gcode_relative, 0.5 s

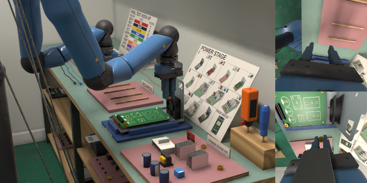R 507 -75 153, 0 0 -100, 99 12 0, 17. L 368 251 137, 0 0 -100, 100 0 0, 50. Base. Camera -138 -1462 704, 33 88 -33, 93 -36 -3

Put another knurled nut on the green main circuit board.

T1 G91 G1 X11.4 Y119.8 Z-12.3 A0.0 B-0.1 C17.2 S9.3
